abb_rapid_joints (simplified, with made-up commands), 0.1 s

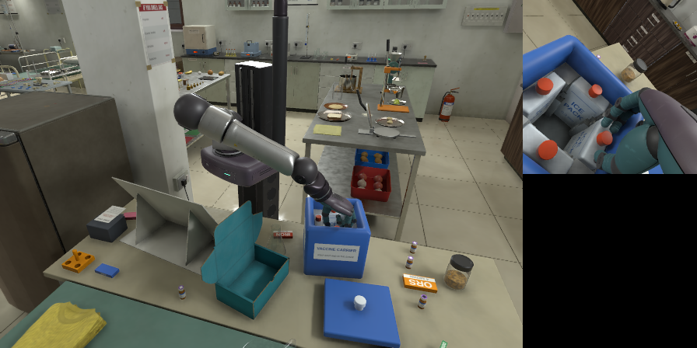R joints -31 65 66 98 -48 30 -29, 89 519 176, 1 2 -100, -70 71 1, 30, tips 15 23 124, 24 68 125, 6 68 125, -10 41 63, -22 39 59. Torso joints 648. Base. Camera 828 894 793, -64 -60 -47, -68 73 -1
MoveAbsJ [-31.4,64.6,66.2,98.3,-47.8,29.6,-29.1], v10, fine, tool0;
g_MoveTo 30.0;
Set_thumb [14.6,23.3,124.3];
Set_index [23.5,68.2,125.2];
Set_middle [6.5,68.4,125.4];
Set_ring [-10.2,41.3,63.4];
Set_little [-21.8,39.1,58.6];
Set_torso [648.5];
Set_base [0.0,0.0,0.0];

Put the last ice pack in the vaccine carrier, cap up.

MoveAbsJ [-27.5,61.1,71.6,99.3,-45.7,34.1,-28.1], v300, fine, tool0;
g_MoveTo 21.7;
Set_thumb [15.6,31.3,123.3];
Set_index [23.5,65.2,125.2];
Set_middle [6.5,65.4,124.4];
Set_ring [-10.2,40.2,64.5];
Set_little [-21.6,39.3,59.2];
Set_base [-0.1,0.0,0.0];
